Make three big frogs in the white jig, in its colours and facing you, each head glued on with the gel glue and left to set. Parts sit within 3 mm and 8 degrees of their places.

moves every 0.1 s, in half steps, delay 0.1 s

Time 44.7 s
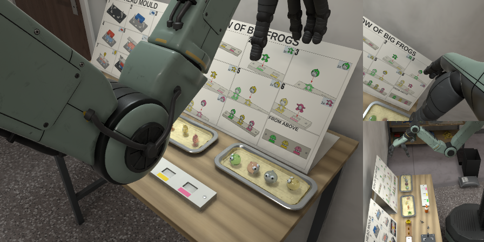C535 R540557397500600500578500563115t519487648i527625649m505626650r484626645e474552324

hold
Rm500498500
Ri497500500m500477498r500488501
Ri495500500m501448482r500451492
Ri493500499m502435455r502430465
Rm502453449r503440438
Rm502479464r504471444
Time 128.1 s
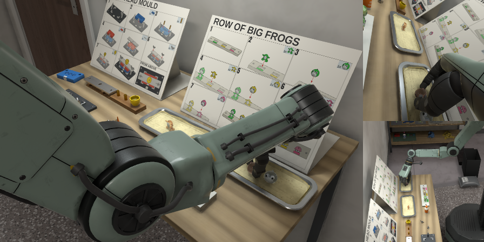C535 R533629390500600500484500599010t520534648i521576650m508552582r487549573e475558310

R500488500
R498474500m500500497r500501497
R496458499500502500500
R493446497500508500500m500501498r500501498
R485446495500518500500r500501498
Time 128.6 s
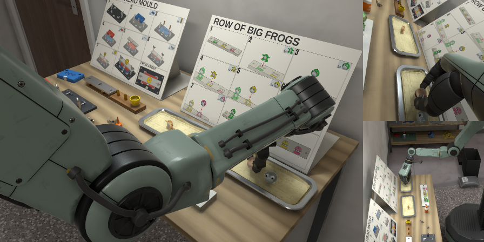C535 R533624390500600500485500599010t520534648i521576650m508552577r487550569e474559309

R471454489500530500500
R458466486500544500500m500501499
R452476483498554500500
R447486482498556500500
R447494482500556500500
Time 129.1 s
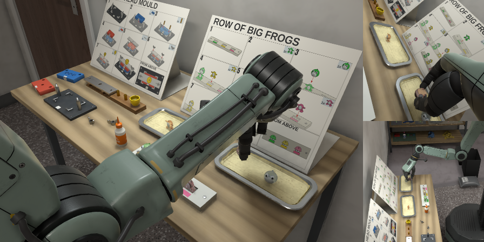C535 R524612387500600500519500598011t520534648i521576650m508554576r487551567e459566301

R450498484500554500500
R452500483500552500500
R452502483500552500500
R452502485500552500500
R452504485500552500500
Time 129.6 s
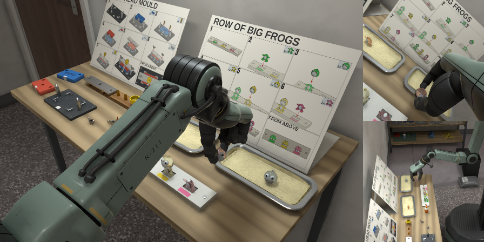C535 R510611382500600500565500576011t520534648i521576650m508554576r487551567e443571290

R452508483500554500500
R454512483498552500500
R458516486498546500500
R467524490498536502500
R480530494498520502500
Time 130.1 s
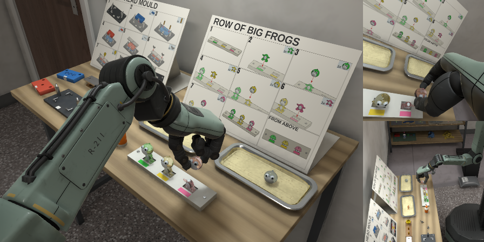C535 R497614378501600501594499533011t520534648i521576650m508554576r487551567e437572285

R491526498498508500500
hold
R500502500
R500500500500500502500
hold
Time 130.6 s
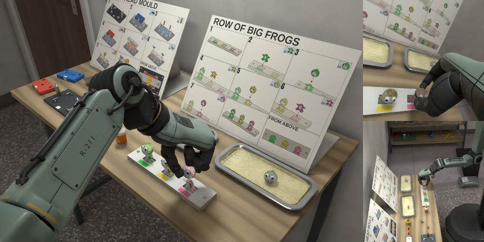C535 R495618377501600500596499527011t520534648i521576650m508554576r487551567e436572285

hold
R500502500498498498500
R500506500496496499500
R500510502494494499500
R502512502496496499500
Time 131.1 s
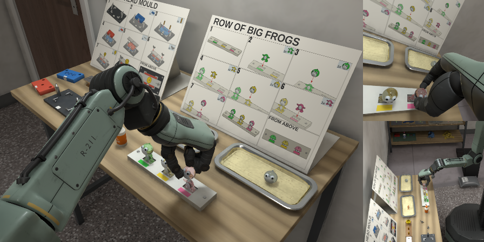C535 R495619377500600498596500529011t520534648i521576650m508554576r487551567e437572286

R500512500
R500512498
hold
R500502500
hold
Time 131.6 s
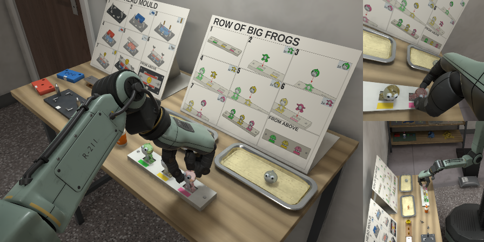C535 R495622377501600497595500530011t520534648i521576650m508554576r487551567e437572285

hold
Rt501507499i500493498
Rt500502500i500497500
Rt500499500i500501500
hold
Rt500499500i500501500
Ri500501500
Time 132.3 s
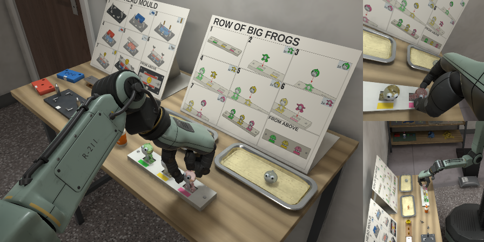C535 R495622377501600497595500530014t520532648i521578650m508554576r487551567e437572285

Rt500497500i500503500
Rt500493500i499509500m500499503r500499504
Rt500490500i499510500m500499507r500497507
Rt500494500m500501508r500498509
Rt500498500i499502499m500500507r500499507
Rm500500507r500500505
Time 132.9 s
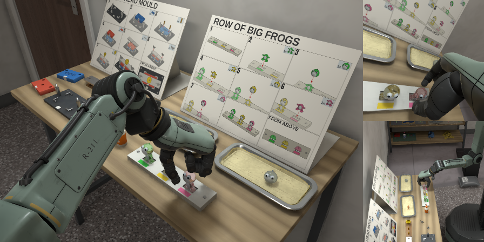C535 R495622377501600497595500530027t519524649i520587650m508553582r487549574e437572285

Rm500500503r500500503
Rm500500503r500500502
Rm500500502
hold
hold
R500490500
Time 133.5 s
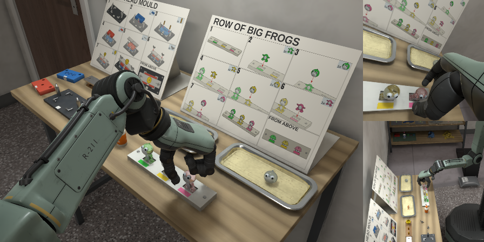C535 R495622377501600497595500530027t519524649i519588650m508553589r487549579e437572285

R500478500
R500466498
R497454495t500502500
R491436484
R482422473t500506500i500496500m500500499r500500499
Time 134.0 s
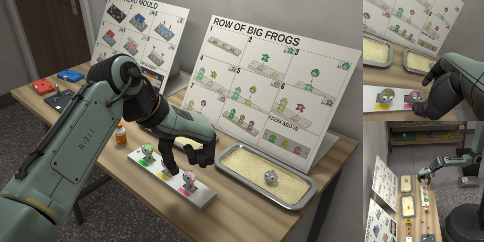C535 R495613376501600497595500530026t520525649i519588650m508553589r487549579e437572286

R476420464t500501500i500498500m500500501r500500501
R476428462t500502500i500498500m500499500r500499500
R482446469t500498500m500500501r500500501
R487464478
R494482489
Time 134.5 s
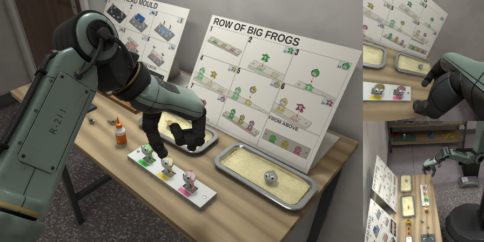C535 R489594367501600497595499530022t520527649i520585650m508552589r487548580e435572281

hold
hold
hold
hold
hold
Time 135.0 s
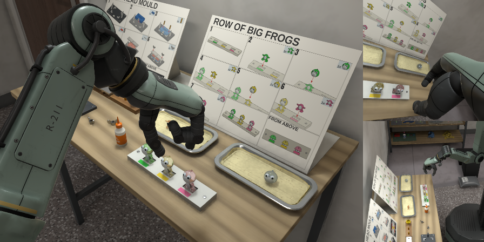C535 R489593367501600497595500530023t519527649i520585650m508552589r487549580e435572281

hold
hold
hold
hold
hold
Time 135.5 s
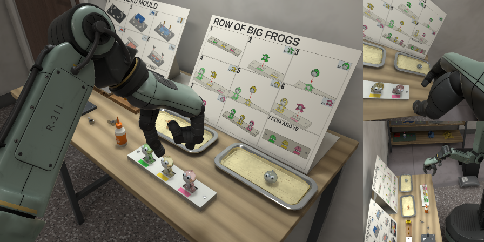C535 R489593367501600497595500530023t519527649i520585650m508552590r487549580e435572281

hold
hold
hold
hold
hold
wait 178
done
